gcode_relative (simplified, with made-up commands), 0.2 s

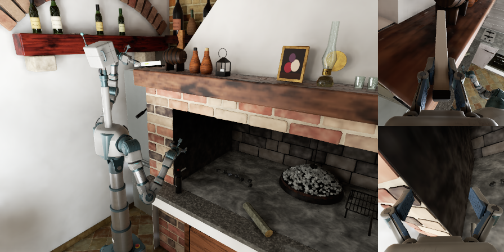R 459 -203 397, 82 57 -7, 51 -78 -37, 96. L 330 126 1010, 61 -71 -35, -76 -65 0, 21. Base. Camera -681 -1623 1177, 62 72 -32, 76 -65 0

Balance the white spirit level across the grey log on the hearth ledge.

T2 G91 G1 X-17.0 Y2.5 Z8.8 A-2.3 B-2.4 C4.3 S0.0
